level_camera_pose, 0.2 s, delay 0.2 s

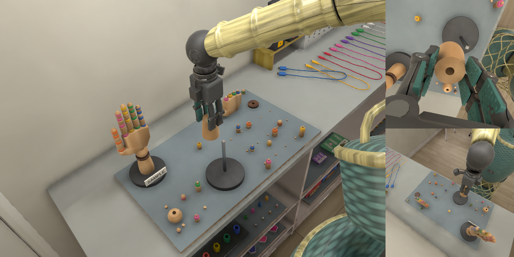R -16 617 687, -1 100 0, 63 1 -78, 42. Camera 892, -7 69 72, 99 11 0
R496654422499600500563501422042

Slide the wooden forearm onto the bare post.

R497654421500600500565500424033
